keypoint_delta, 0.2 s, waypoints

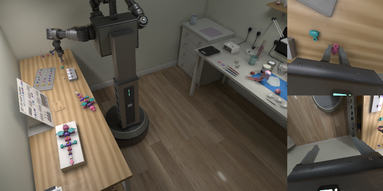R -459 883 2011, 0 100 0, -89 0 -46, 110. L -895 1248 1924, -1 100 0, -41 0 91, 24. Base. Camera 1299, 0 68 73, 100 0 0

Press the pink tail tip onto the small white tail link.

R500500499500499500500499500 L523482455509501478496500523 B501500500
